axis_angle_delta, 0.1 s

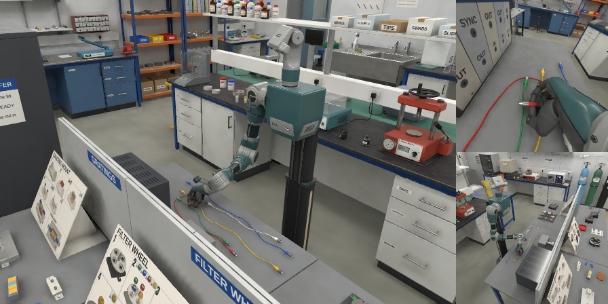R 428 -229 -2, 44 -12 -89, -24 -97 1, 0, tips 16 36 106, 21 56 108, 7 45 63, -10 43 56, -22 42 51. Base. Camera 1210 961 946, -59 -69 -42, -77 64 1

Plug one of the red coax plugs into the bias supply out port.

position: 0.0 0.1 0.2; gripper: 0.4; thumb: 0.2 -0.5 0.1; index: -0.2 0.7 -0.1; middle: 0.0 0.0 0.8; ring: 0.0 -0.2 0.7; little: 0.1 -0.2 0.6
base: 0.0 0.0 0.0
